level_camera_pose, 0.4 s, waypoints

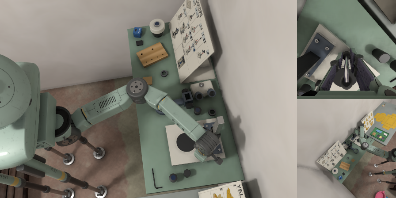R 129 1245 274, 1 100 2, -67 2 -74, 20. Base. Camera 1295, -9 90 42, 100 10 0
R532811318501600502433502426020 B500500500

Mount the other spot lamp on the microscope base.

R532813318500600502433501426010
